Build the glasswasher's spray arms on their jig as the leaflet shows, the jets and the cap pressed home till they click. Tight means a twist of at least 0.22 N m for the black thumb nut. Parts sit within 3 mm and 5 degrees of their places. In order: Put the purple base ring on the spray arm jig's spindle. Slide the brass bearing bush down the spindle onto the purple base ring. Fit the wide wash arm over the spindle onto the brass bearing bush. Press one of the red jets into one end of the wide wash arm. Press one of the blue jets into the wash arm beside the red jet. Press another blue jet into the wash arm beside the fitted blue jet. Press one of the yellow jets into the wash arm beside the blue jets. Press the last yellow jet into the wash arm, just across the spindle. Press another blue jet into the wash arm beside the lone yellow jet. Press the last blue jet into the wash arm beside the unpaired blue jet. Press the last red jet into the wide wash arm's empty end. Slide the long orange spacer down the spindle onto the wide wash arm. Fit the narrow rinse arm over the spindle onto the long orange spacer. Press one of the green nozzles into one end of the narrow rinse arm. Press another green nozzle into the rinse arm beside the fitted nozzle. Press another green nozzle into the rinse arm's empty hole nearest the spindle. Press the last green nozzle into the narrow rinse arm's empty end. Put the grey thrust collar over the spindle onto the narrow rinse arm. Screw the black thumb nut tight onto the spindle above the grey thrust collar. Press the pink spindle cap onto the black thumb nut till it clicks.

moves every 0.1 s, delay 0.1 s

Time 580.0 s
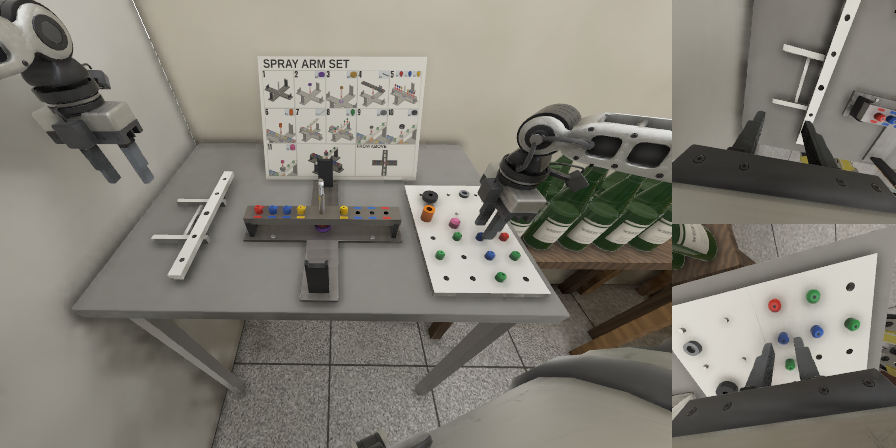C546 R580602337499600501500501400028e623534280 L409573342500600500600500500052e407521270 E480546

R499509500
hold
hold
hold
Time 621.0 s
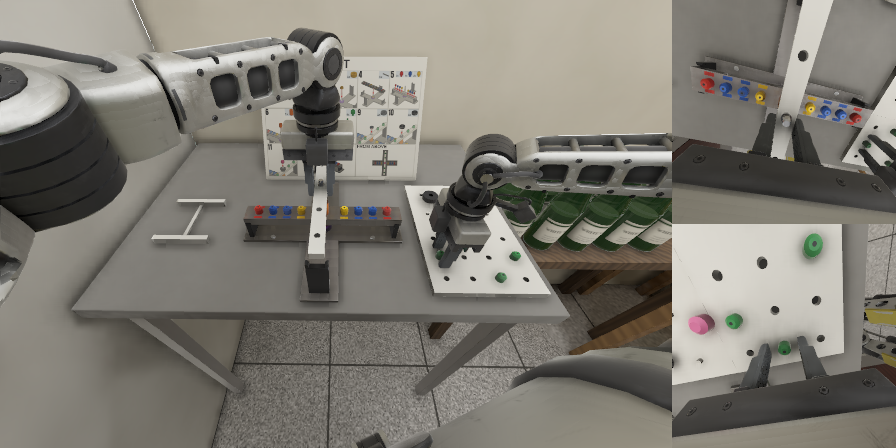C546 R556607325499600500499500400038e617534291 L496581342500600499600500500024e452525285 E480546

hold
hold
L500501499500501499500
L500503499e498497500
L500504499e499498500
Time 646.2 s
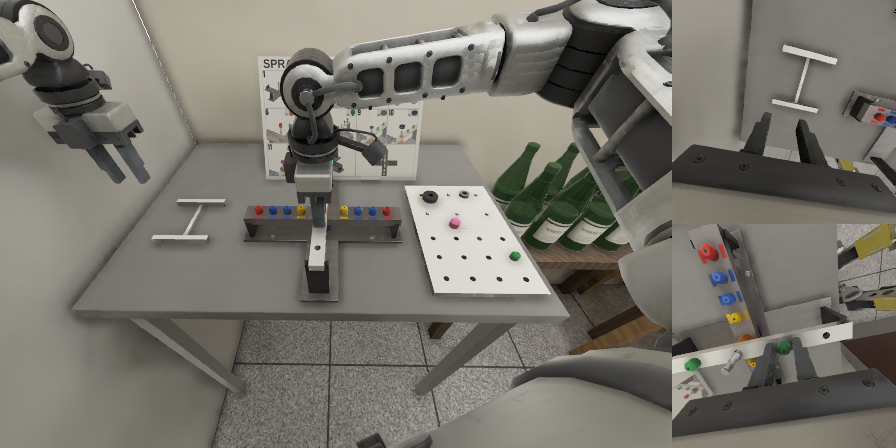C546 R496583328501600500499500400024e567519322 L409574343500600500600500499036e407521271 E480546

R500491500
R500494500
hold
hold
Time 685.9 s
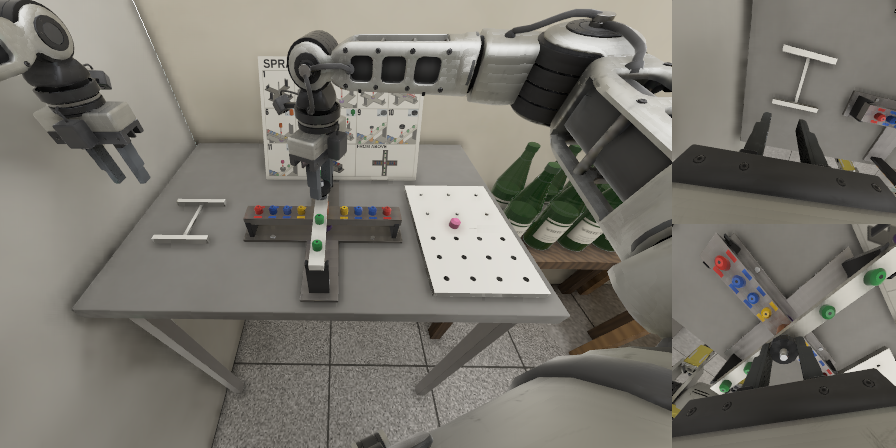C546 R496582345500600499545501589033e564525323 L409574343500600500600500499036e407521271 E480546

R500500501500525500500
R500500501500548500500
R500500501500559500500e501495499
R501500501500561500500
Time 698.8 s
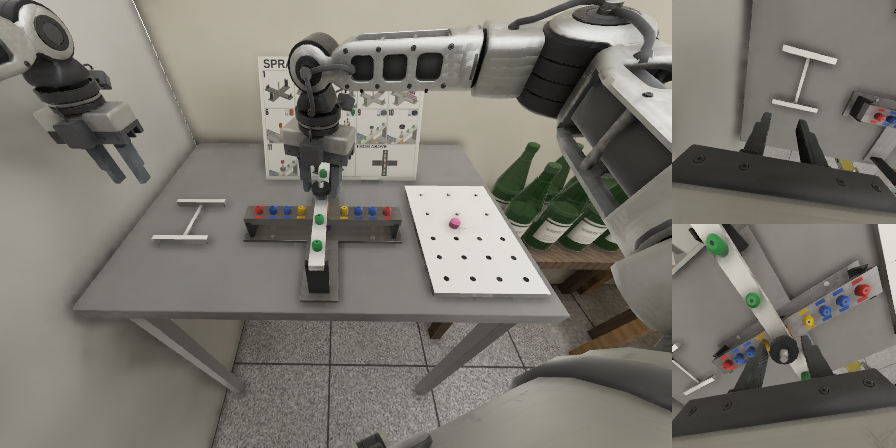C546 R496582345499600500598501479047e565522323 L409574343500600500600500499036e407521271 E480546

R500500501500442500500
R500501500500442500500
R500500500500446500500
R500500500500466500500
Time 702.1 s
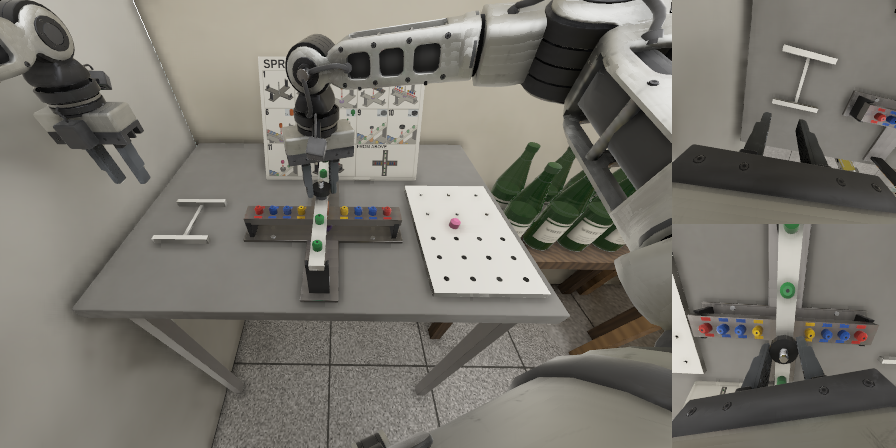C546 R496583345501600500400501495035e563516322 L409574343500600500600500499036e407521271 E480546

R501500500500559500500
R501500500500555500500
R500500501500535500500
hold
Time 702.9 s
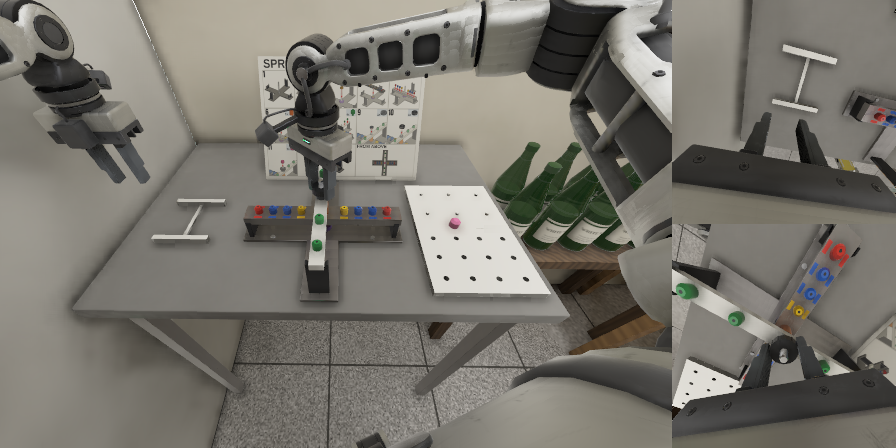C546 R496583345501600499430501571035e562514322 L409573343500600500600500499036e407521271 E480546

R500500501500518500500
R500500501500514500500
R500500500500507500500
R500500500
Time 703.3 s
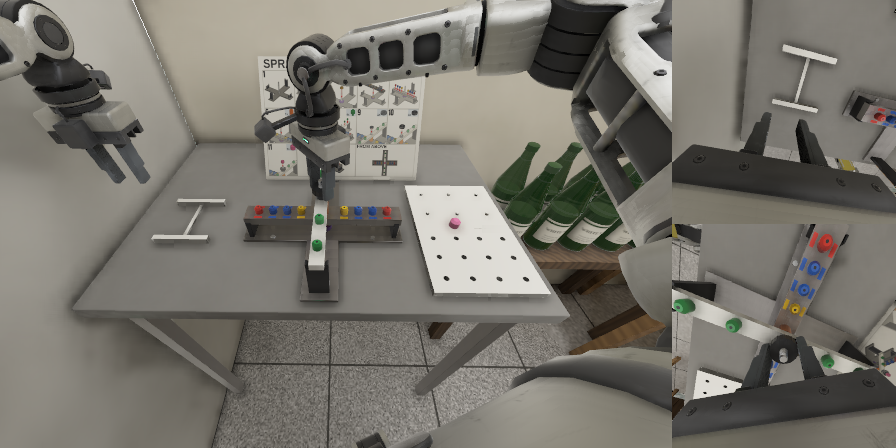C546 R496583345500600499442501581035e562514322 L409573343500600500600500499036e407521271 E480546

hold
R500500500500503500500
R500500500500511500500
R500500500500519500500
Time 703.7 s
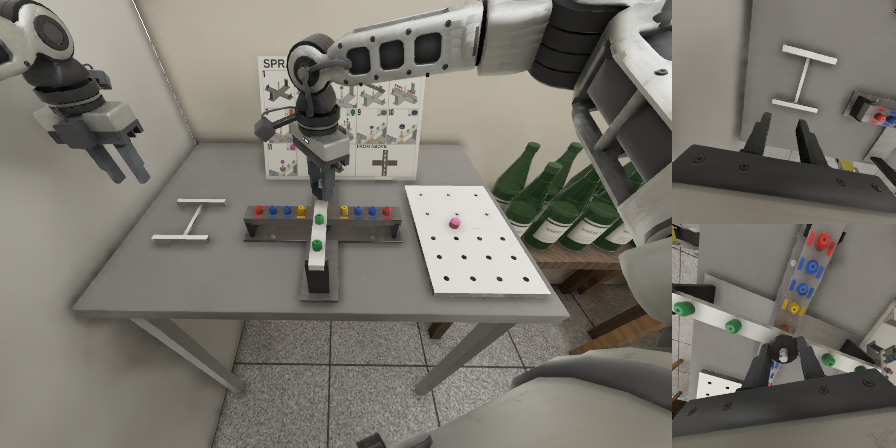C546 R496583345500600499445501583035e562514321 L409574343500600500600500499036e407521271 E480546

R500500500500515500500
hold
hold
R500500500500510500500
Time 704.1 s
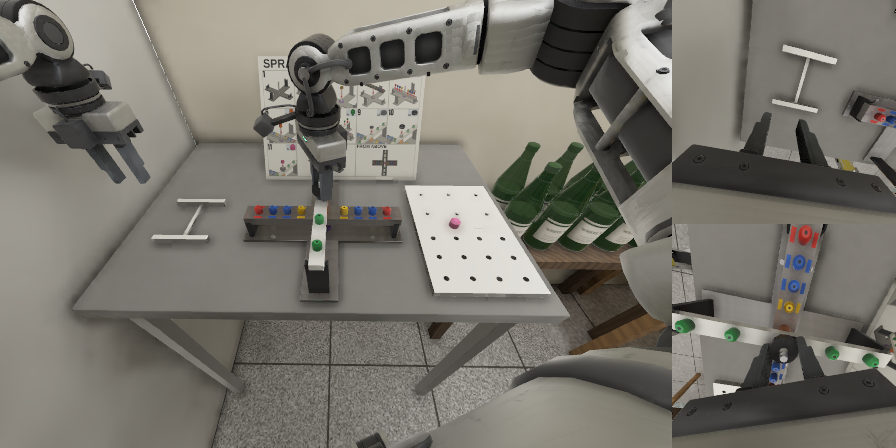C546 R496583345500600499459501591034e562513321 L409574343500600500600500499036e407521271 E480546

R500500500500518500500
R500500500500514500500
hold
R499500500500501500500
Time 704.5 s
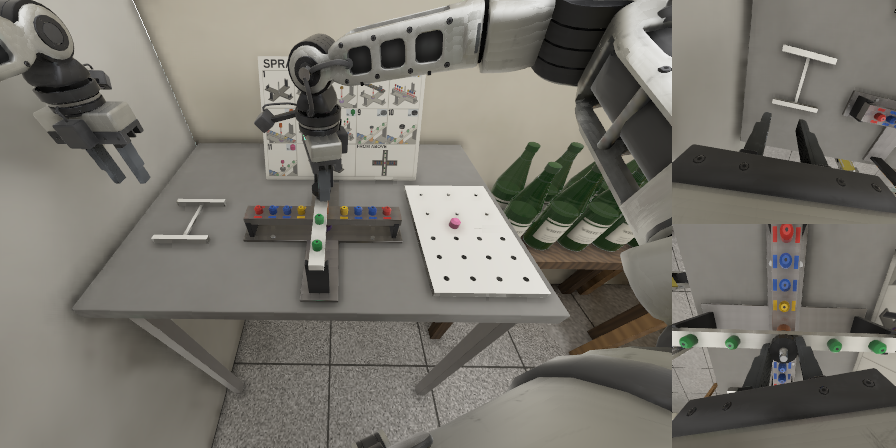C546 R496583345500600500475500597033e562513321 L409574343500600500600500499036e407521271 E480546

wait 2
R499500500500510500500
R499500500500518500500
R499500501500515500500
hold
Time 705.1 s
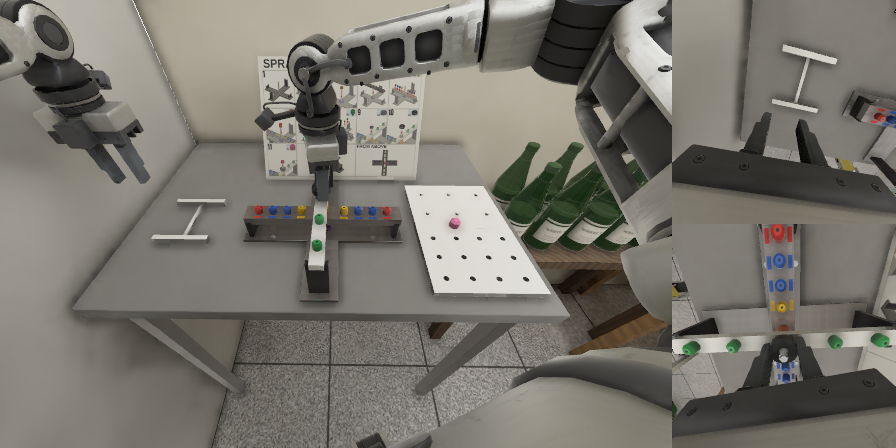C546 R496583345500600500489500599032e562512321 L409574343500600500600500499036e407521271 E480546

R500500501500504500500
hold
hold
R500500501500503500516
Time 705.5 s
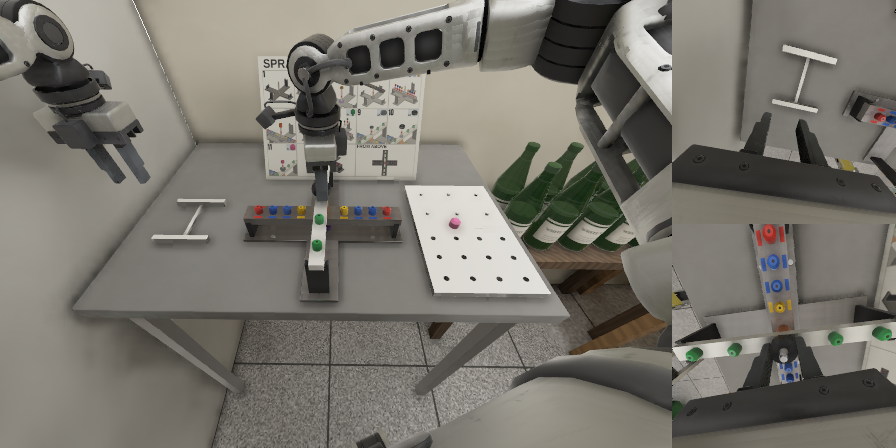C546 R496583345500600500491500600032e562512321 L409574343500600500600500499036e407521271 E480546

hold
R500500500
hold
R500498499
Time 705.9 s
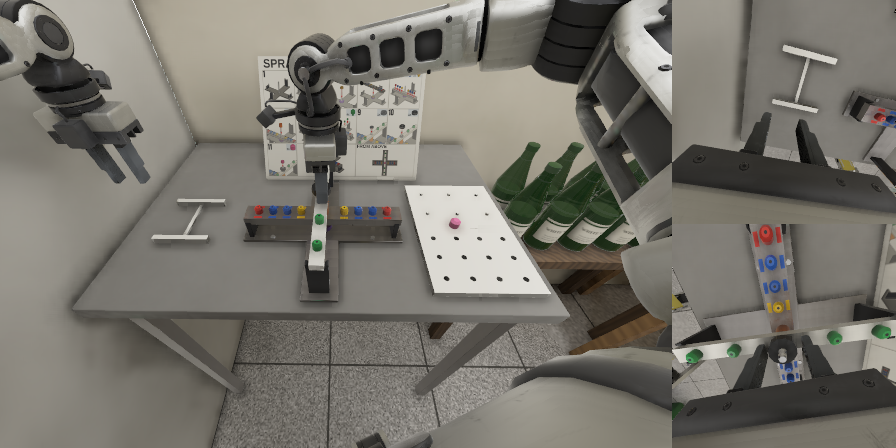C546 R496583345500600500493500600048e562512321 L409574343500600500600500499036e407521271 E480546

R500489500
R501481500500498500500e501488496
R509480500500490500500
R517485500500480500500
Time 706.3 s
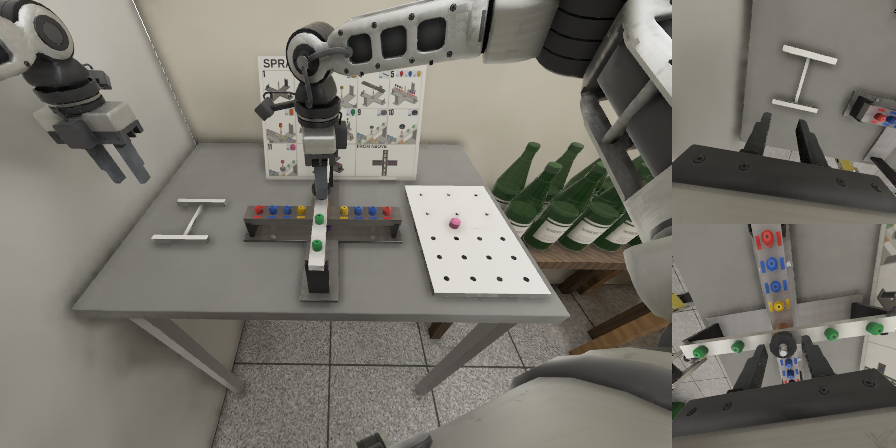C546 R496579345500600500492500600048e562510320 L409574343500600500600500499036e407521271 E480546

R526495501500470500500
R531504501500464500500
R533509501500461500500
R533510501500460500500
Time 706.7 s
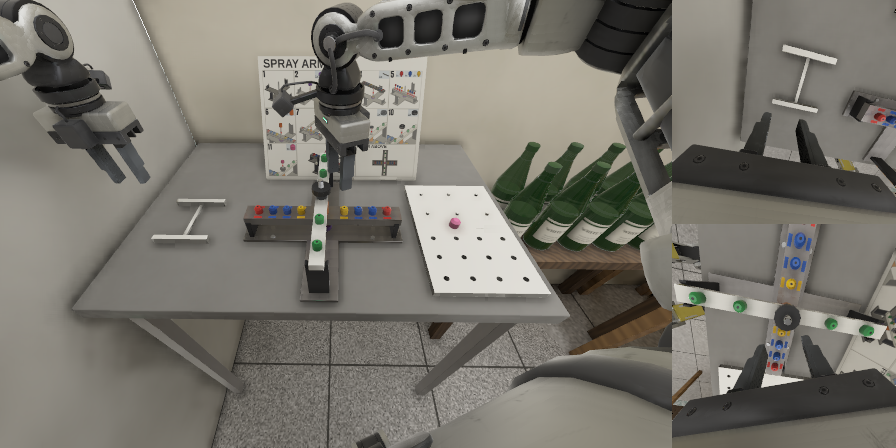C546 R506576346500600500454500589048e572510318 L409574343500600500600500499036e407521271 E480546

R533509500500460499500
R533509500500460499500
R533509500500460500500
R533509501500460500500e527508488
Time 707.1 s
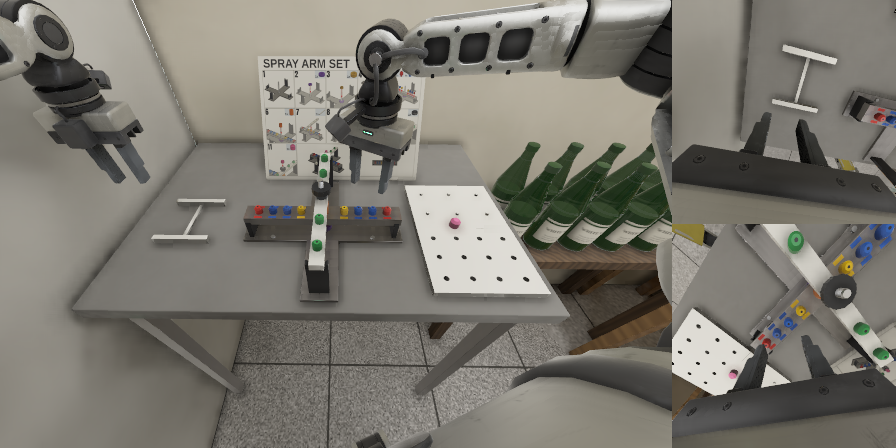C546 R520580346500600500412500547048e585515316 L409574343500600500600500499036e407521271 E480546

R533509501500460500500e525507487
R533509501500460500500e525509486
R533509500500460500500e525511485
R533509500500459500500e524510484
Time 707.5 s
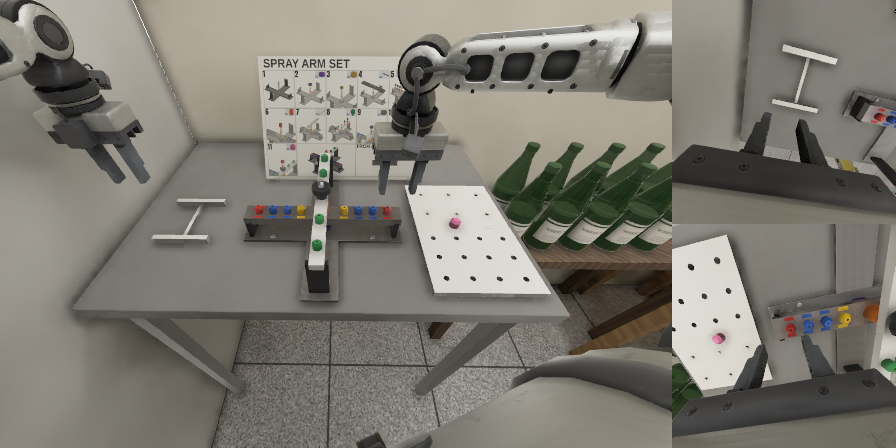C546 R535583346500600500400500490048e596519310 L409574343500600500600500499036e407521271 E480546

R533509501500459500500e521509484
R533509501500460500500
R532509501500460500500
R533509500500460500500
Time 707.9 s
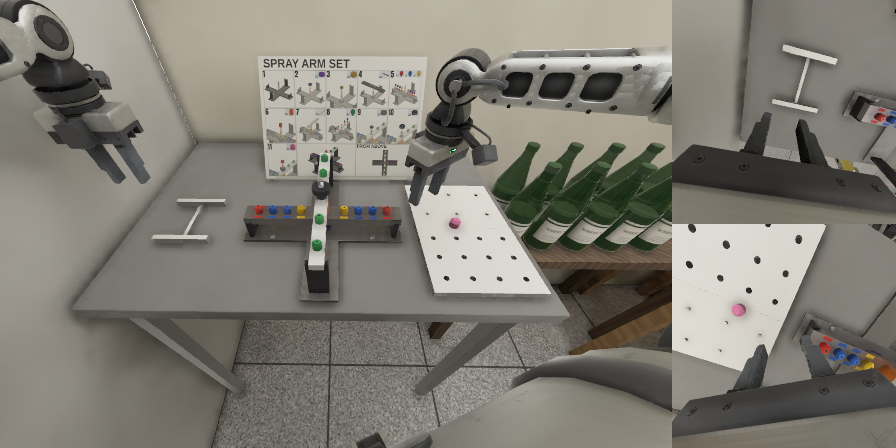C546 R551588347499600500428499430048e608524301 L409573343500600500600500499036e407521271 E480546

R533509500500460500500
R532509500500461500500
R527510501501464500500
R521512501500470500500
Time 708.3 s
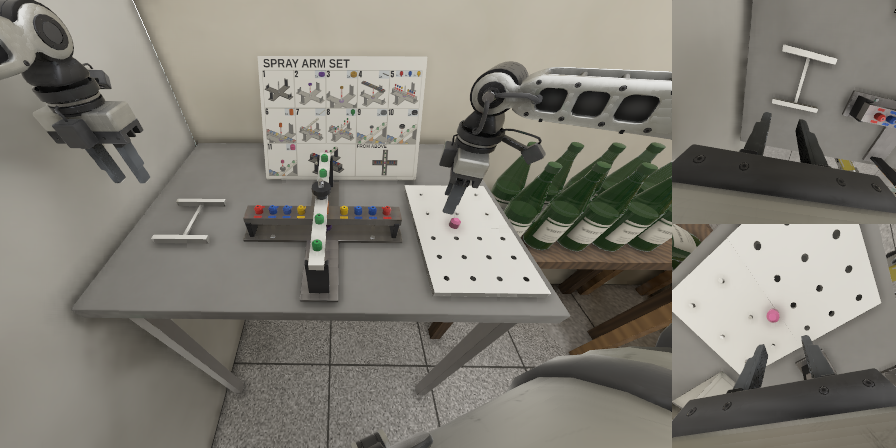C546 R563591347499600500472499404048e613528296 L409573343500600500600500499036e407521271 E480546

R514516500500483499500
R507519500500494499500
R502513500500499500500
hold
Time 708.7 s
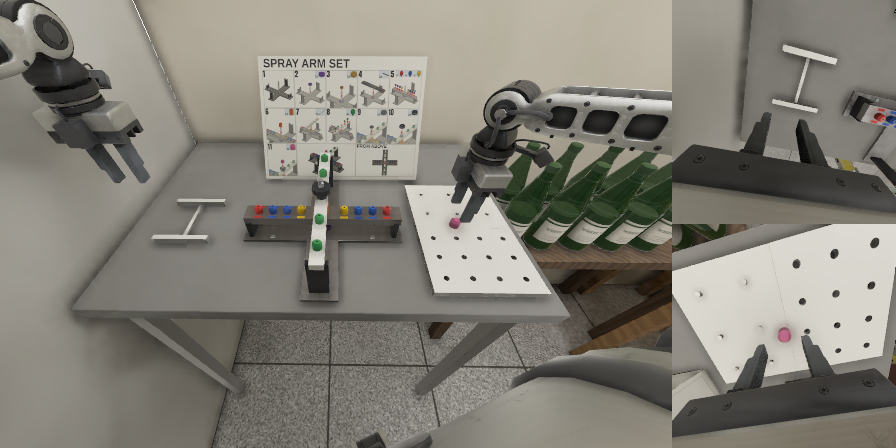C546 R570598347500600500500500400048e615530293 L409573343500600500600500499036e407521271 E480546

R500500500
hold
R500501500500500500486
R500508499
R500515499e498499502
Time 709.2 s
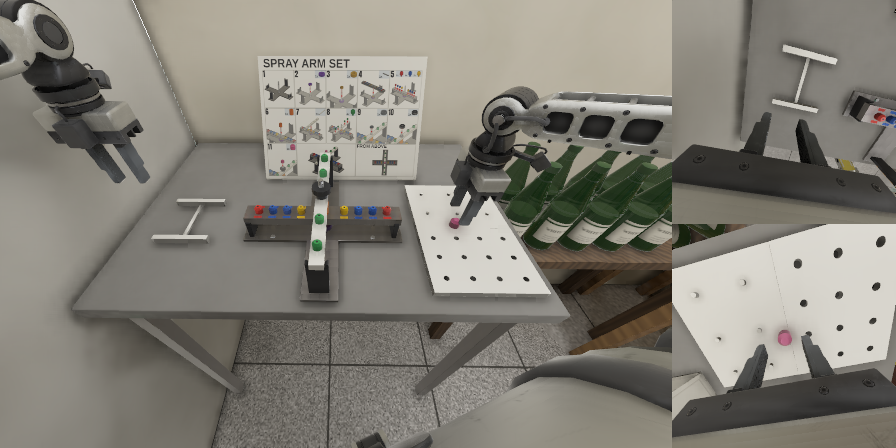C546 R570599347499600500500500400037e615530293 L409573343500600500600500499036e407521271 E480546

R500517500e498499503
R500515500e498501503
R500510499e499501501
hold
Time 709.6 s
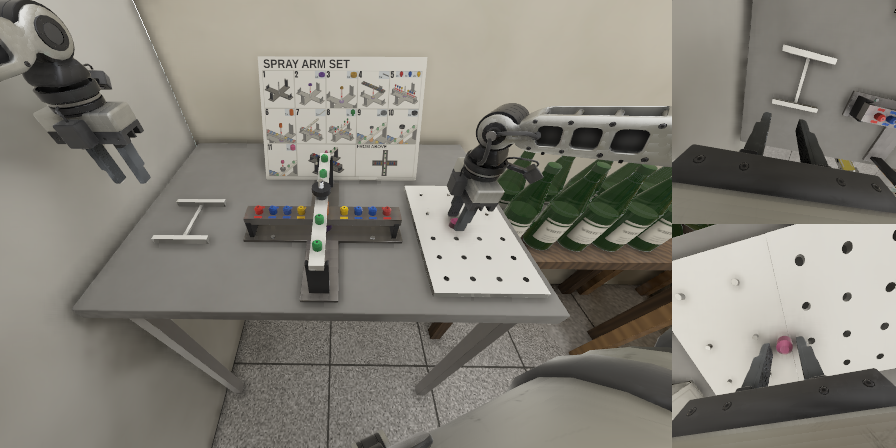C546 R570607347500600500500500400034e615531294 L409574343500600500600500499036e407522271 E480546

R500500501501500500500
R500500500
hold
R500500500500500500466
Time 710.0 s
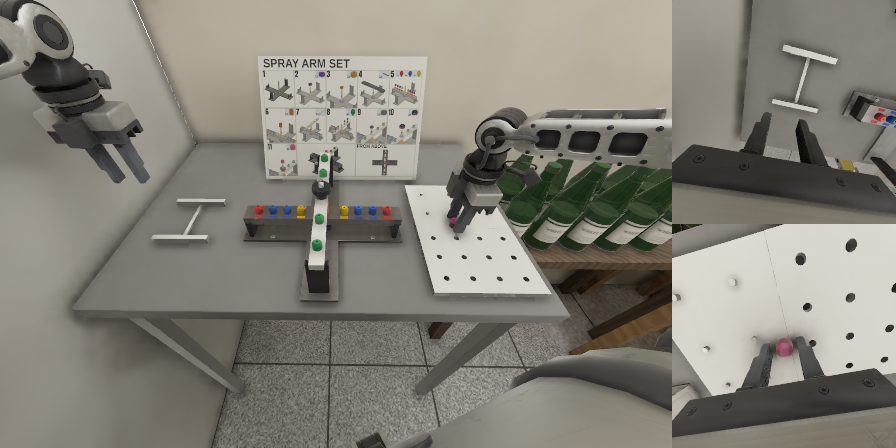C546 R570607347500600500500500400034e615531294 L409573343500600500600500499036e407521271 E480546

hold
hold
hold
R500498500
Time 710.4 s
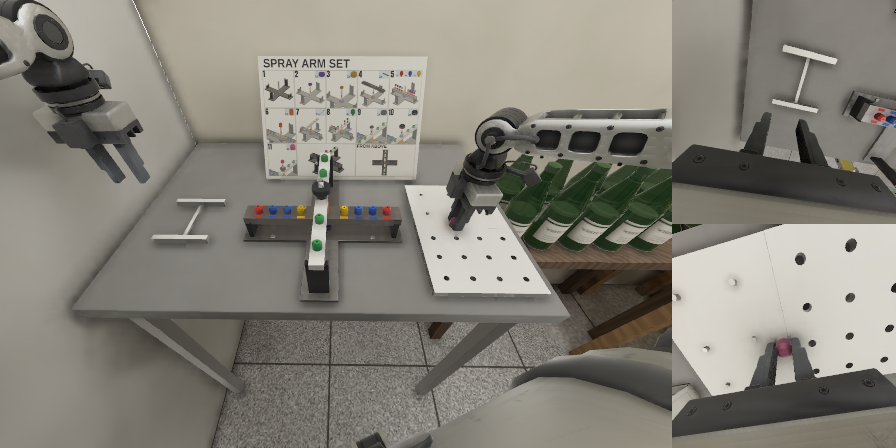C546 R570607347500600500500500400021e615531294 L409573343500600500600500499036e407521271 E480546

R499490500
R494481500
R478476499
R461473499
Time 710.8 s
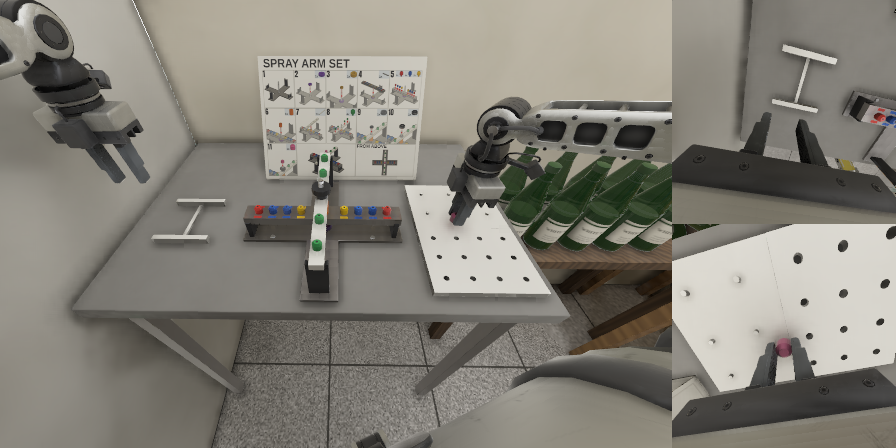C546 R568601347500600501500501400021e615530294 L409573343500600500600500499036e407521271 E480546

R450473500
R445474499
R444474499e467480528
R445474499500501500500
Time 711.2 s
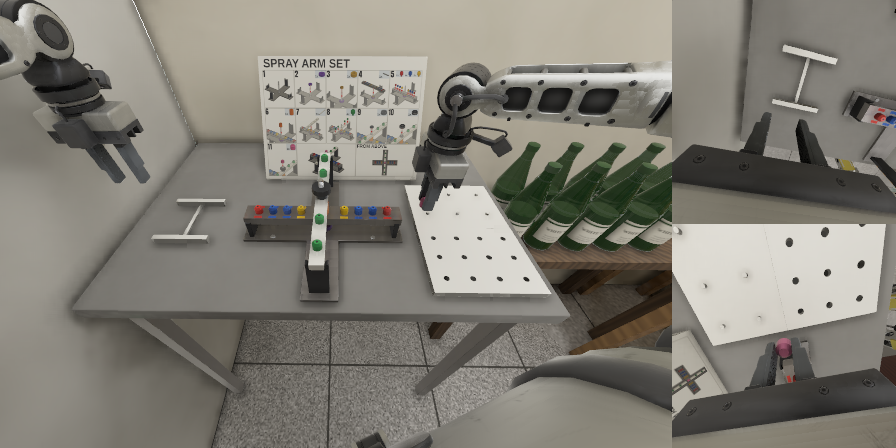C546 R546590346500600500500500400021e606525303 L409573343500600500600500499036e407521271 E480546

R445474499
R445474499
R445474500
R445475499
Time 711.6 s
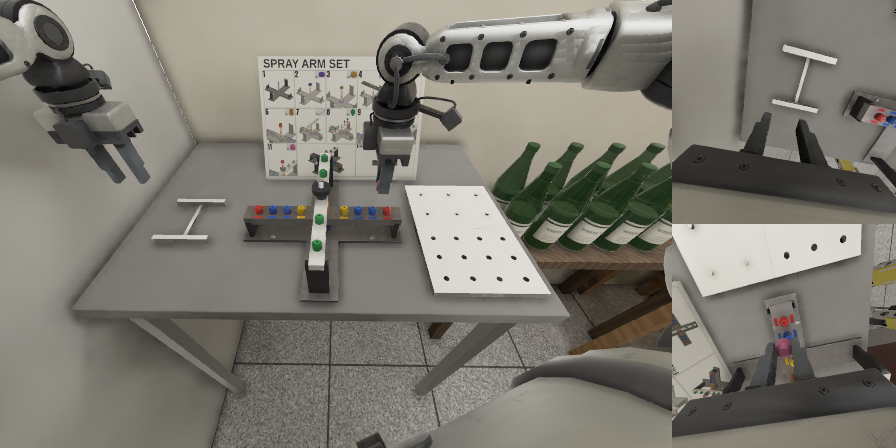C546 R522578346500600500499500400021e589517314 L409574343500600500600500499036e407521271 E480546

R447476499
R452478499e457485508
R464483500
R477488500
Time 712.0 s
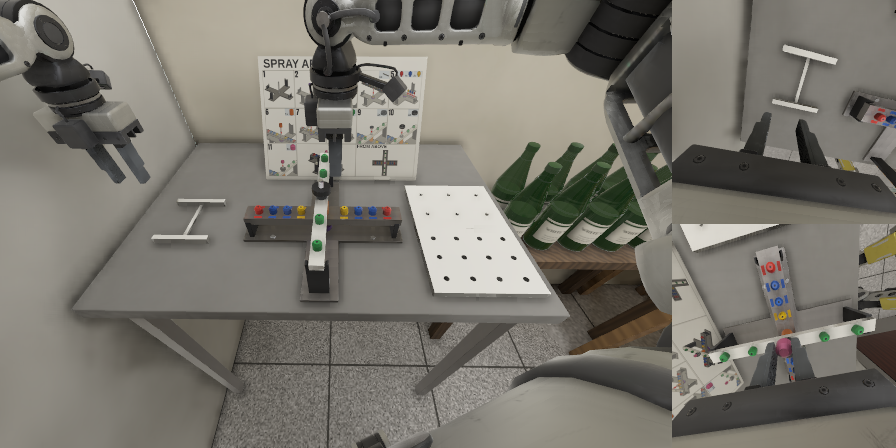C546 R499568345500600500499500400021e567510320 L410574343500600500600500499036e407521271 E480546

R489495500
hold
R500500500
hold
R500501500
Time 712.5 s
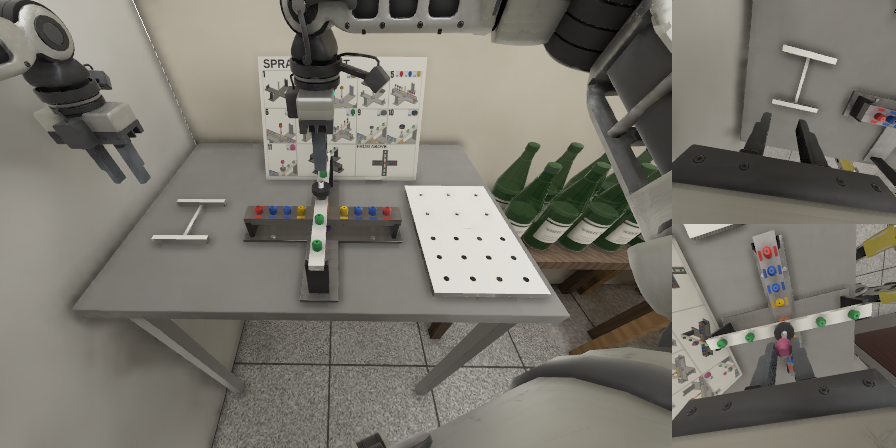C546 R496566345500600500499500400021e564509320 L409574343500600500600500499036e407521271 E480546

R499509500500500501500
R499517500
R500519500
R499516500500500501500
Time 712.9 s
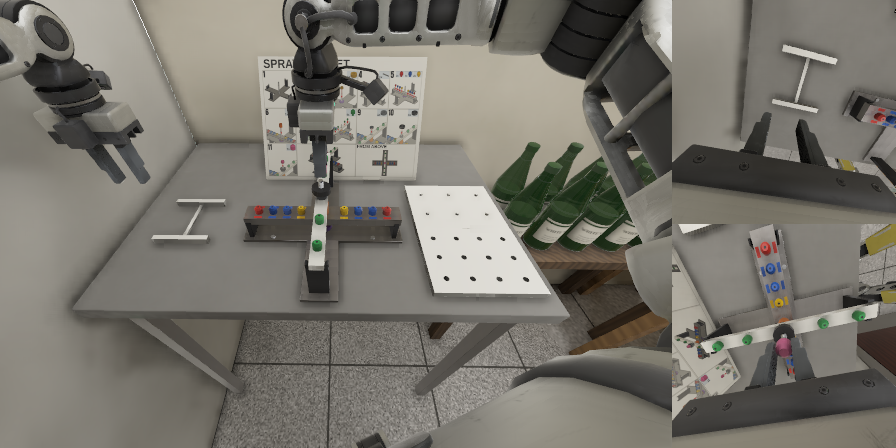C546 R496571345499600500499500400021e564511320 L409574343500600500600500499036e407521271 E480546

R499514500
R500511500
R500506500
R500502500
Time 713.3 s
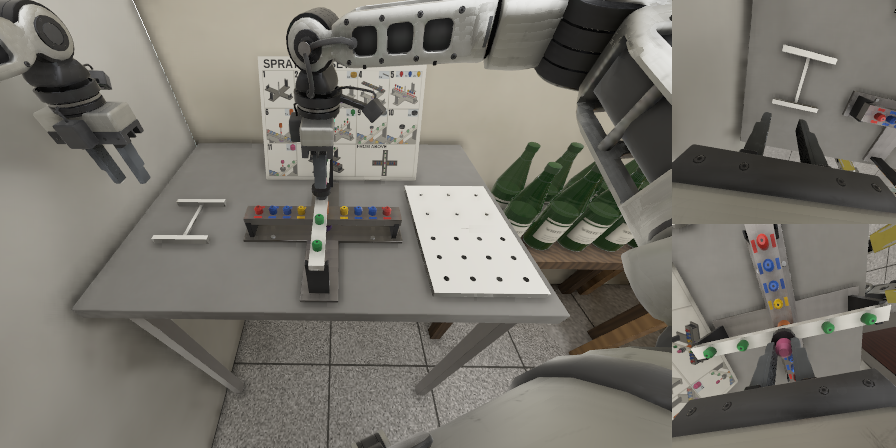C546 R496576345498600500499500400021e564514321 L409574343500600500600500499036e407521271 E480546

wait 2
R500509500
R500516500
R500517500
R500515500
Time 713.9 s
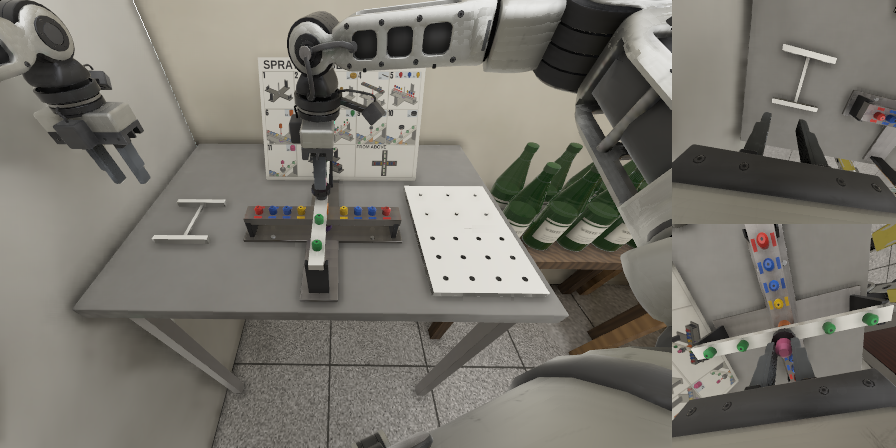C546 R495577346498600502499502400021e564515322 L409573343500600500600500499036e407522271 E480546

R500509500
R501502500
R500501500
hold
